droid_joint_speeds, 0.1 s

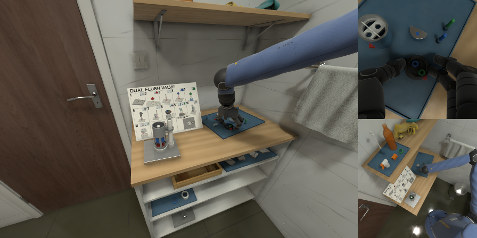R joints 128 15 -129 105 -68 1 -80, 852 -114 34, 42 -26 -87, -33 -94 11, 55, tips 0 -38 178, 15 45 178, -15 35 179. Torso joints 420. Base. Head 16 31. Camera 142 21 460, 83 23 -51, 27 -96 0

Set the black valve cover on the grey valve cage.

[0.13, 0.02, 0.09, -0.01, -0.08, 0.14, -0.09, 0.73, 0.000, 0.000, 0.000, 0.000, 0.000, 0.000, 0.000, 0.000, 0.000, -0.001, 0.000, 0.000, 0.00, 0.00, 0.00]
